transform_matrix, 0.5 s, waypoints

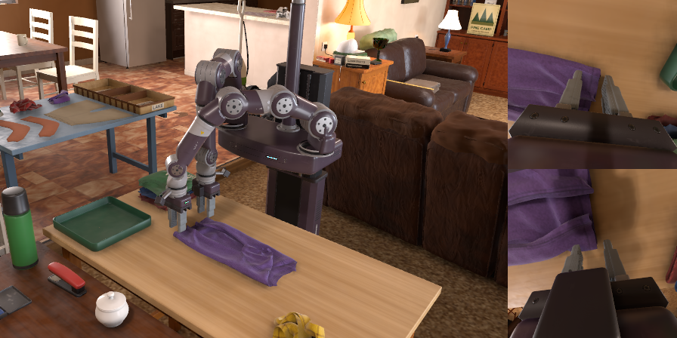R 301 -104 849, 0 0 -100, -5 -100 0, 37. L 440 -109 848, 0 1 -100, -6 -100 -1, 34. Base. Camera 1469 932 1711, -75 -53 -40, -60 80 5
right matrix: 0.999 -0.052 -0.003 0.301 -0.052 -0.999 -0.002 -0.104 -0.003 0.002 -1.000 0.849; gripper: 0.037
left matrix: 0.998 -0.062 0.000 0.440 -0.062 -0.998 0.007 -0.109 0.000 -0.007 -1.000 0.848; gripper: 0.034
base: 0.000 0.000 0.000

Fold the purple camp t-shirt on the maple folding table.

right matrix: 0.999 -0.051 0.003 0.300 -0.051 -0.999 -0.001 -0.104 0.003 0.001 -1.000 0.832
left matrix: 0.998 -0.061 0.004 0.440 -0.061 -0.998 0.006 -0.110 0.004 -0.007 -1.000 0.832
